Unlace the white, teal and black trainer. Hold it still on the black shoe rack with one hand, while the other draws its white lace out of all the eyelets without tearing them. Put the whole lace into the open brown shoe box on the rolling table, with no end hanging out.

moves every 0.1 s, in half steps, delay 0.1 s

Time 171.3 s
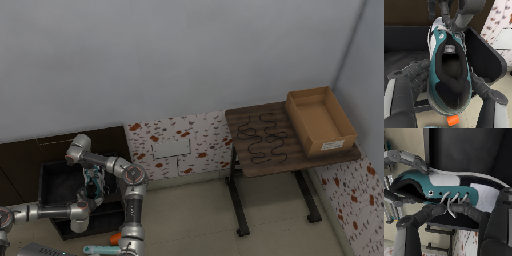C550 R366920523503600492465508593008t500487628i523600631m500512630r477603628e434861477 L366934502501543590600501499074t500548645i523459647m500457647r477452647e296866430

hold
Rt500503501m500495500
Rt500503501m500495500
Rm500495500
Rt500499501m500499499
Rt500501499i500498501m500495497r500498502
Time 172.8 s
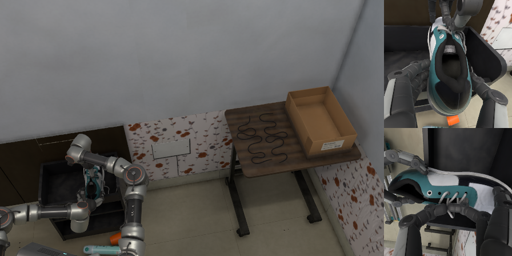C550 R366920523503600493466507594000t500490628i523589639m500507631r477601631e434861477 L366935502501543590600501499074t500548645i523459647m500457647r477452647e296866430

R516496500i500496502
R520492502r500494505e513490498
R521490503i500497502r500494505e513488498
R521492507r500493505
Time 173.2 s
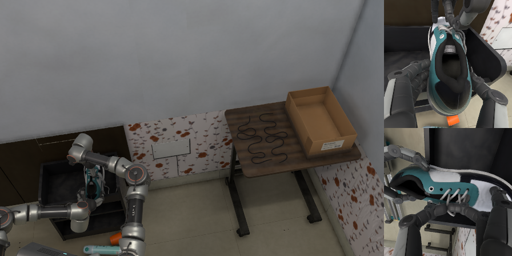C550 R369919523503600493465508593000t500490628i523585641m500507631r477595635e438859477 L366934502501543590600501498074t500548645i523459647m500457647r477452647e296866430

R521494512r500496503
R518498517t500502499i500500499m500495497r500499500
R519502520i500501499m500494497r500501499
R518504521t500502500i500503498m500495498
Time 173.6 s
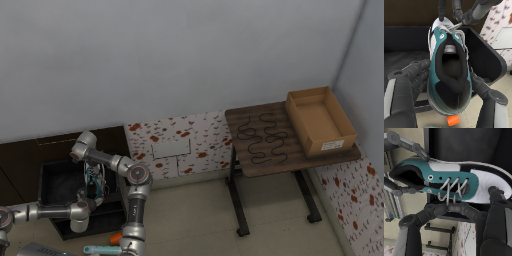C550 R374918526503600492465508593000t500490628i523584642m500507631r477590639e439860477 L366934502502543590600501498074t500548645i523459647m500457647r477452647e296866430

R516506520i500504498m500495497r500499500
R510506515t500502499
Rt500503498m500494496r500498501
R502504501498500499500i500499501r500497502
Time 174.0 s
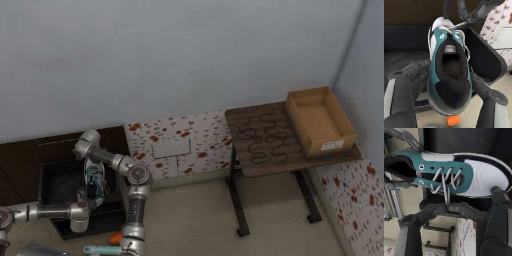C550 R376918529503600493465508593000t500490629i523587640m500506631r477590639e439860477 L366934502501543590600501498074t500548645i523459647m500457647r477452647e296866430

Ri500497502r500495503
Ri500496502r500495503
Ri500497502r500496502
Ri500498501r500498501
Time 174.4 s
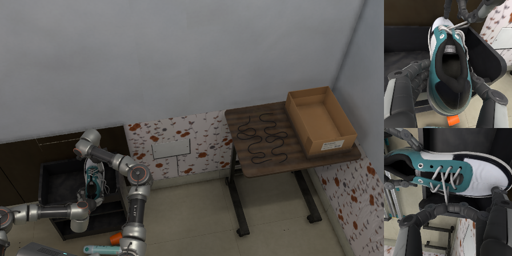C550 R376918530502600493465508593000t500490629i523587641m500506631r477585642e439860477 L366934502501543590600501498074t500548645i523459647m500457647r477452647e296866430

Rt500501499i500504498m500498498r500505497
Rt500498500i500509494m500503500r500514491
Rt500496500i500509494m500506500r500516489
Ri500508494m500507500r500514490
Ri500506495m500504500
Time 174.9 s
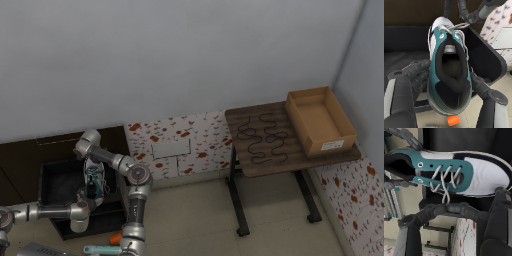C550 R377918530503600492465508593001t500489629i523594636m500508630r477595635e439860477 L366934502501543590600501498074t500548645i523459647m500457647r477452647e296866430

Ri500508493m500502500
Ri500505495
Ri500503497
hold
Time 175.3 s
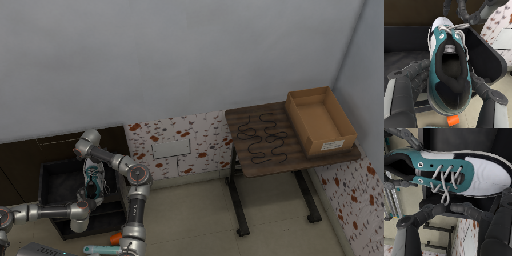C550 R377919530503600492465509593008t500486629i523602630m500512630r477603629e439860477 L366934502501543590600501498074t500548645i523459647m500457647r477452647e296866430

hold
R496486500
R489474496
R474482485502502501500
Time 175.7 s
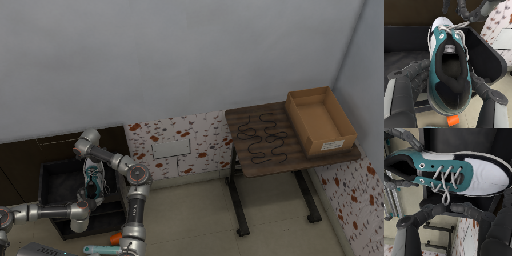C550 R376916529503600492465509593008t500486629i523602629m500512630r477603629e438860477 L366934502501543590600501498074t500548645i523459647m500457647r477452647e296866430

R461496476503506502500
R461504476504506500500e489492499
R470506483504504500500e489490499
R484504491e496498500
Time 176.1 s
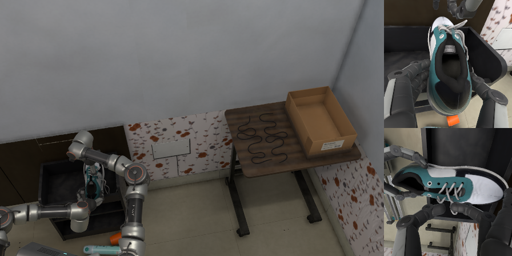C550 R368916525502600495469505595008t500486629i523602629m500512630r477603629e436858477 L366934502501543590600501498074t500548645i523459647m500457647r477452647e296866430

hold
hold
hold
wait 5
R497506501499488502500
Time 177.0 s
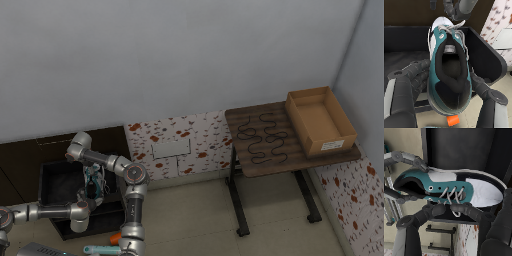C550 R367916524502600495469505595008t500486629i523602629m500512630r477603629e436858477 L366934502501543590600501498074t500548645i523459647m500457647r477452647e296866430

R496512503499478502500
R496514503500480500500
R497514501500486500500
R498518499500492500500
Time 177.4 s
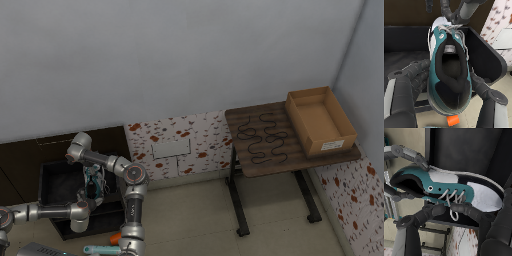C550 R367918525502600495458505591008t500486629i523602629m500512630r477603629e435859477 L366934502501543590600501498074t500548645i523459647m500457647r477452647e296866430

R501520498
hold
R500508500
hold
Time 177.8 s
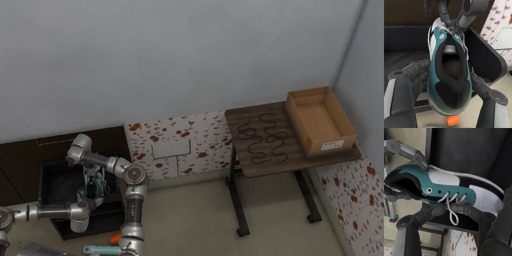C550 R366920524502600495455505589007t500487628i523602629m500512630r477603629e435861477 L366934502501543590600501498074t500548645i523459647m500457647r477452647e296866430

Rt500499502r500501499
hold
Rt500499503r500499500
Rt500503502m500495500r500499501
hold
Rt500503501m500495500
Rt500503501m500495500
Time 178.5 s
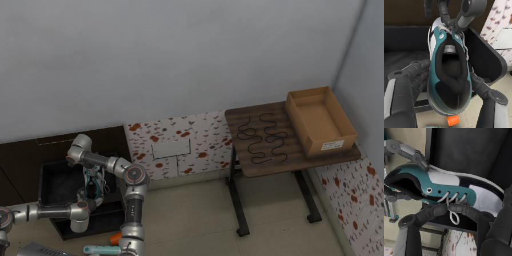C550 R366921524502600495455505589001t500490628i523602629m500508631r477603629e435861477 L366934502501543590600501498074t500548645i523459647m500457647r477452647e296866430

Rm500495500
Rt500503501m500495500
Rt500499501m500498499
Rt500501499i500498502m500495497r500499501
Rt500503499i500496504m500493496r500495504
Rt500503499i500494505r500493506
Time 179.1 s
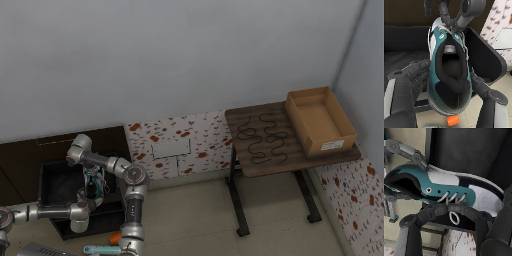C550 R366921524502600495455505589000t500491628i523602630m500507631r477603629e435861477 L366934502501543590600501498074t500548645i523459647m500457647r477452647e296866430

R506500501i500494505
R513494501i500494505r500494505
R521490503i500494505r500494505
R525488505t500502499i500493505m500495497r500494505
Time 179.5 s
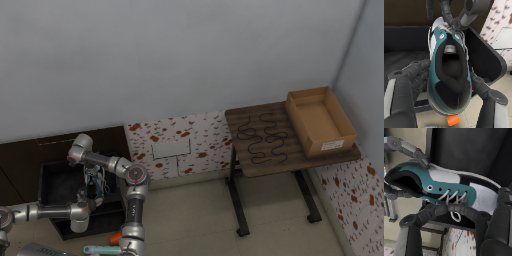C550 R368920524502600495455505589000t500491629i523595635m500506632r477598634e436861477 L366934502501543590600501498074t500548645i523459647m500457647r477452647e296866430

R528490507i500498501m500496497
R535494511i500502499r500499500
R539494513i500501499r500501499e529492493
R540494511i500499500
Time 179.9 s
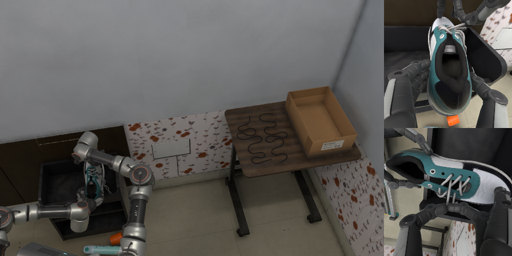C550 R375918526502600495455505589000t500491629i523593637m500506631r477593637e441860477 L366934502501543590600501498074t500548645i523459647m500457647r477452647e296866430

R540494511i500499500r500498501
R540496511i500499500r500498501
R535494511
R532494509r500499501
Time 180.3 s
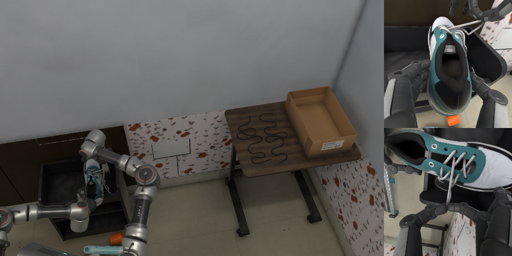C550 R384916529502600495455505589000t500491629i523591638m500506631r477592637e447859476 L366934502501543590600501498074t500548645i523459647m500457647r477452647e296866430

R519498506
hold
R502500501
hold
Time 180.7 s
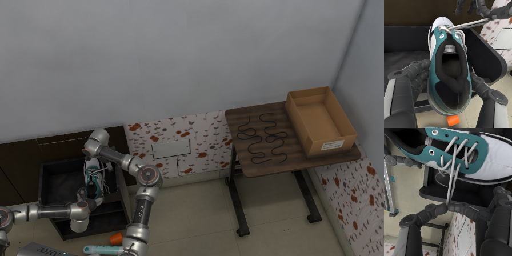C550 R387916530502600495455505589000t500491629i523590638m500506631r477591638e450859475 L366934502501543590600501498074t500548645i523459647m500457647r477452647e296866430

hold
Rr500500499
R500502500t500501499i500502499m500497498r500502498
Rt500499500i500506496m500501499r500506495
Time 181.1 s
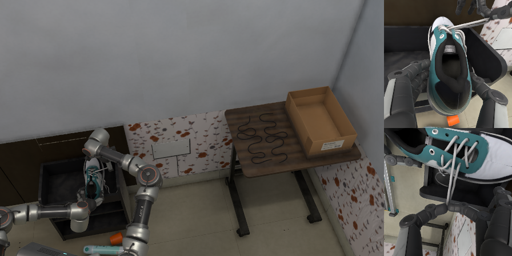C550 R387916530502600495455505589000t500491629i523590638m500506631r477591638e450859475 L366934502501543590600501498074t500548645i523459647m500457647r477452647e296866430

Rt500496500i500511492m500505499r500510493
Rt500496500i500510492m500506499r500509494
Rm500505500r500507495
hold
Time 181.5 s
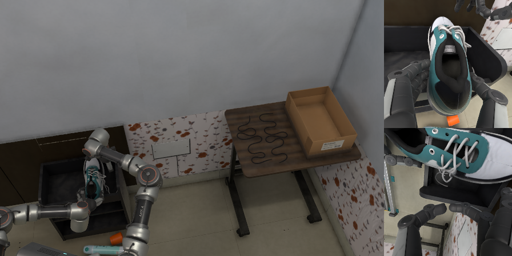C550 R387916530502600495455505589005t500488629i523601631m500510630r477601631e450859475 L366934502501543590600501498074t500548645i523459647m500457647r477452647e296866430

hold
hold
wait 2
R489500499
R473500494498502499500
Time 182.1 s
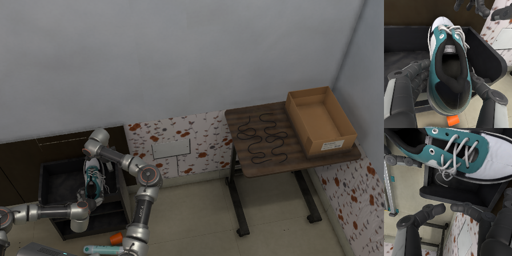C550 R387916530502600495455505589008t500487629i523602629m500512631r477603629e450859475 L366934502501543590600501498074t500548645i523459647m500457647r477452647e296866430

R453498490
R436498487497504498500e447492505
R441498487497504498500e444490505
R453498490498502499500
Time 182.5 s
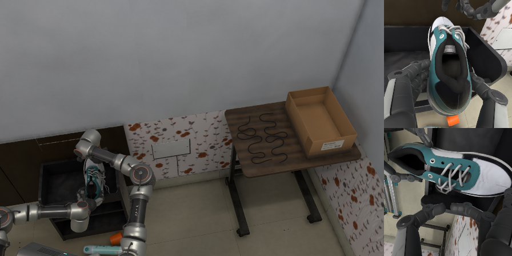C550 R375915527504600493457508590008t500487629i523602629m500512631r477603629e439858477 L366934502501543590600501498074t500548645i523459647m500457647r477452647e296866430

R472500493
hold
hold
hold
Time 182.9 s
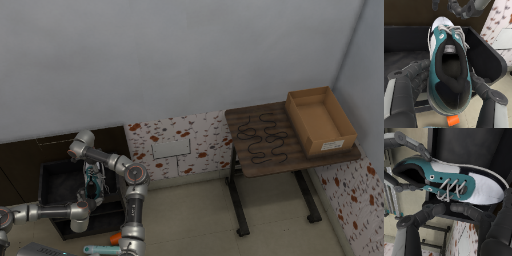C550 R371915526504600492457508590008t500487629i523602629m500512631r477603629e436858477 L366934502501543590600501498074t500548645i523459647m500457647r477452647e296866430

hold
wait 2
R490500494502508501500
R481502489505516503500
R479508488
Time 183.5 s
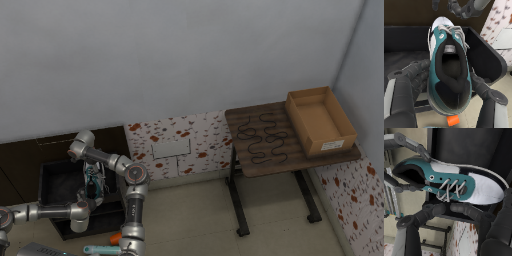C550 R370915525502600493461507592008t500487629i523602629m500512631r477603629e437858477 L366934502501543590600501498074t500548645i523459647m500457647r477452647e296866430

R483516490502504501500
R488518493
R497516498
R500516500
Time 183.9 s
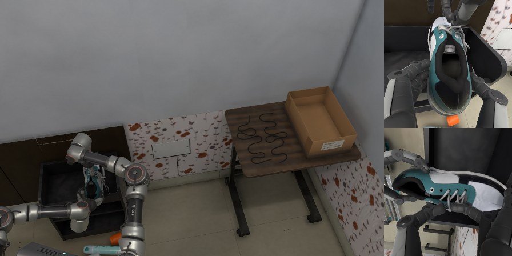C550 R367918523502600495465505593008t500487629i523602629m500512631r477603629e436859477 L366934502501543590600501498074t500548645i523459647m500457647r477452647e296866430

R500516500
R500512500
hold
Rt500499501
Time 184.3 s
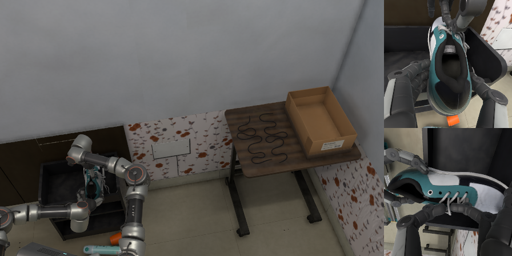C550 R367920523502600495465505593007t500487628i523602629m500512631r477603629e436861477 L366934502501543590600501498074t500548645i523459647m500457647r477452647e296866430

Rt500498502
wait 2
Rt500503502m500495500
Rt500504501
Rm500495500
Rt500503501m500495500
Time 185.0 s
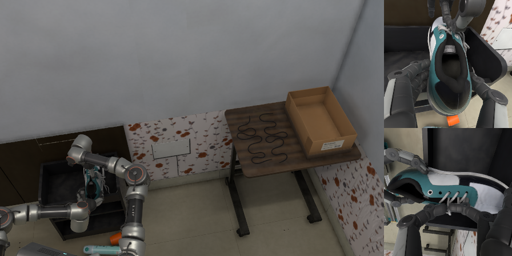C550 R367920523502600495465505593000t500490628i523602629m500508631r477603629e436861477 L366934502501543590600501499074t500548645i523459647m500457647r477452647e296866430

Rt500502501m500495500
Rt500503501m500495500
Rt500499501m500498499
Rt500502499i500498502m500494496r500497502
Rt500503498i500496504m500493495r500494505
R500506500i500494505m500492495r500494505
